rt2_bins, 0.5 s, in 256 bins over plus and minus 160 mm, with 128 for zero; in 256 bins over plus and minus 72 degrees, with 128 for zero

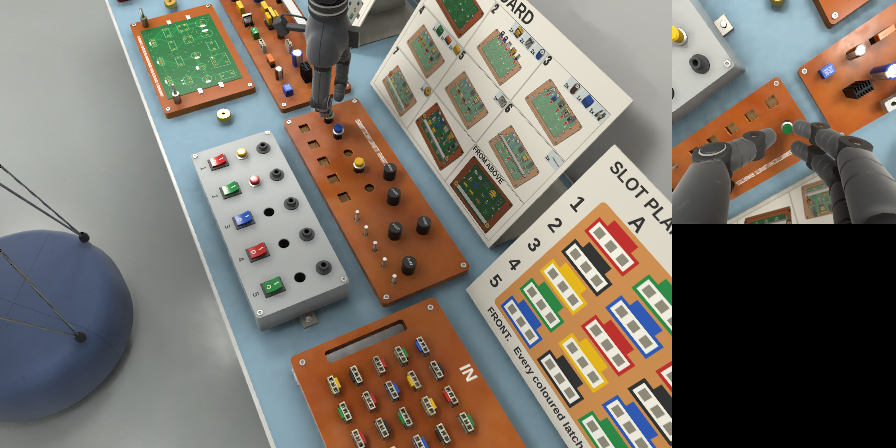R 770 -416 75, 0 1 -100, 69 72 0, 19, tips 0 -22 177, 15 20 178, -15 20 178. Base. Camera 393 -1055 779, 30 48 -83, 85 -52 1

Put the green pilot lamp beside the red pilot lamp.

0 129 128 124 128 128 128 223 128 128 128 128 128 128 128 128 128 128 128 128
